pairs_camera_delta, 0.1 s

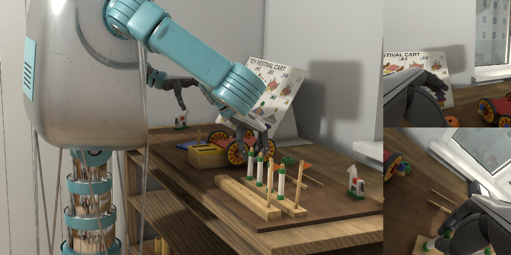R 162 79 1661, -2 97 23, 100 1 5, 6, tips 15 35 124, 21 54 125, 4 57 125. L 17 -90 2054, 51 77 -39, -86 41 -31, 89, tips 15 5 124, 21 -98 125, 4 -99 125. Base. Camera 1307, 2 -97 -23

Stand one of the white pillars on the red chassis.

R: position x=+0 y=-6 z=-1 grip=-6 thumb thumb_x=+1 thumb_y=+10 thumb_z=-3 index index_x=-1 index_y=-5 index_z=-2 middle middle_x=+0 middle_y=-5 middle_z=-2 | L: position x=+0 y=+0 z=+0 grip=-1 thumb thumb_x=+0 thumb_y=+0 thumb_z=+0 index index_x=+0 index_y=-1 index_z=+0 middle middle_x=+0 middle_y=-1 middle_z=+0 | base forward=+0 left=+0 turn_left=+0.0
